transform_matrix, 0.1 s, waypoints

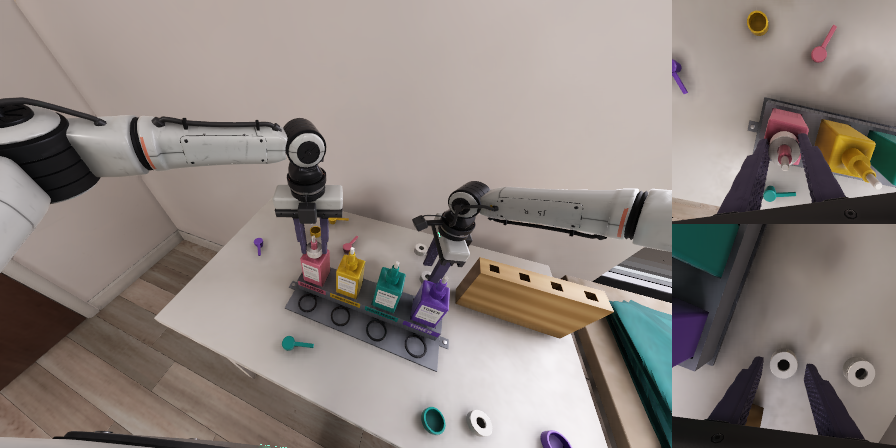R 528 -224 46, 0 0 -100, 100 -2 0, 53. L 486 92 168, 0 0 -100, 9 -100 0, 37. Base. Camera 151 8 586, 71 7 -70, 10 -100 0
right matrix: 0.024 1.000 0.003 0.528 1.000 -0.024 0.004 -0.224 0.005 0.003 -1.000 0.046; gripper: 0.053
left matrix: 0.996 0.085 0.002 0.486 0.085 -0.996 -0.001 0.092 0.002 0.001 -1.000 0.168; gripper: 0.037
base: 0.000 0.000 0.000

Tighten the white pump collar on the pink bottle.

right gripper: 0.052
left matrix: 0.967 -0.253 0.001 0.486 -0.253 -0.967 0.000 0.092 0.001 0.000 -1.000 0.169; gripper: 0.032
base: 0.001 0.000 0.000
